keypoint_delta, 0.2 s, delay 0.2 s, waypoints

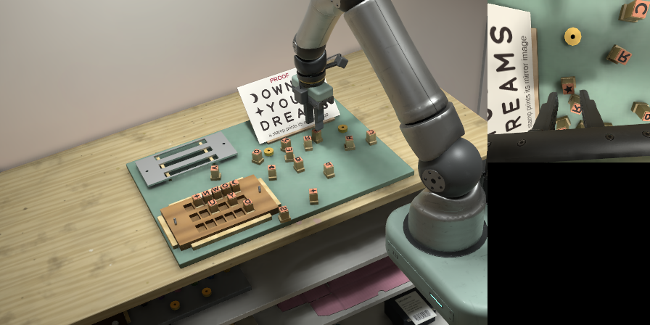R 60 1029 1466, 0 100 0, 54 0 -84, 30. Base. Camera 1107, -7 61 79, 99 12 0

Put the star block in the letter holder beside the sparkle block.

R504501502501500501501501501 B500500500
